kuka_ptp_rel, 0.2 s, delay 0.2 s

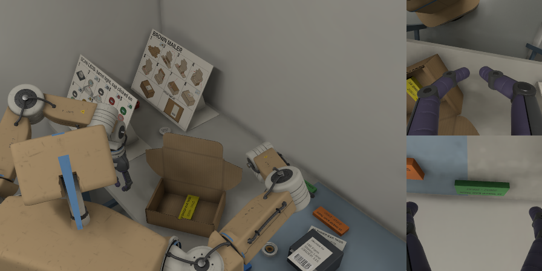R joints 106 32 -123 76 -56 -26 74, 619 -410 884, 59 -36 -72, 51 86 -1, 126, tips 0 -83 141, 0 83 141. L joints 124 9 -113 99 -68 28 70, 385 117 931, 0 0 -100, 33 94 0, 12, tips 0 15 146, 0 -14 147. Torso joints 429. Base. Camera -470 -447 1983, 72 24 -65, 31 -95 0

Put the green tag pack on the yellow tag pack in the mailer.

R: PTP_REL {A1 -0.35, A2 -0.54, A3 -0.03, A4 -1.00, A5 0.22, A6 0.12, A7 -0.21}
L: GRIP(12.7)
